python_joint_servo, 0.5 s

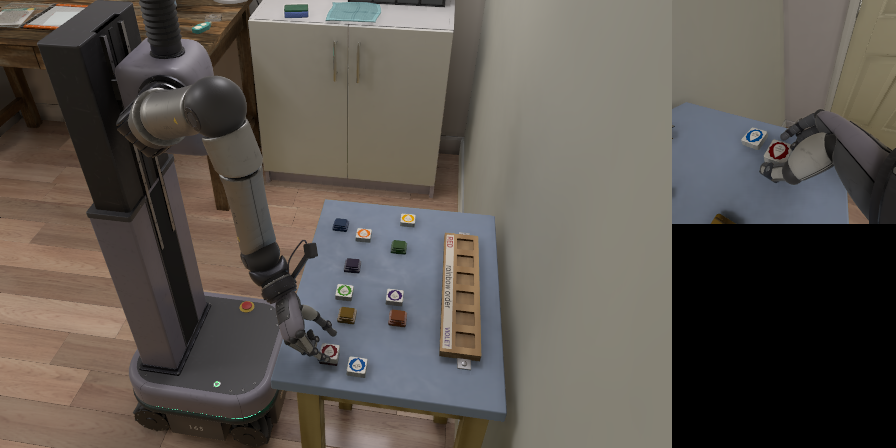R joints 131 30 -18 123 12 57 58, 448 -404 30, 75 2 -66, 0 -100 -3, 26, tips 13 13 105, 11 67 105, 6 36 62, -9 34 55. Torso joints 726. Base. Camera 581 -1036 851, -14 75 -64, 98 17 -1
arm.servo_j([2.279, 0.532, -0.317, 2.150, 0.218, 0.988, 1.014])
arm.gripper.move(0.026)
arm.move_thumb(0.013, 0.013, 0.105)
arm.move_index(0.011, 0.067, 0.105)
arm.move_middle(0.006, 0.036, 0.062)
arm.move_ring(-0.009, 0.034, 0.055)
torso.move(0.726)
base.move(0.000, 0.000, 0.000)

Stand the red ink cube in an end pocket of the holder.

arm.servo_j([2.212, 0.545, -0.298, 2.109, 0.213, 1.023, 1.014])
arm.move_index(0.013, 0.066, 0.105)
arm.move_middle(0.005, 0.037, 0.061)
